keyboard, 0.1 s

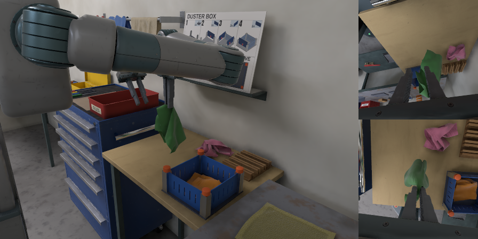R -40 325 1029, 0 100 0, 63 0 -78, 9. L -168 348 1143, 38 76 -52, 81 0 59, 32. Base. Camera 1428, 0 36 93, 100 -1 0

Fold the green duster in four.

R> d4 r6 s3 e4 x3 L> d7 r1 s10 k2 q1 l2
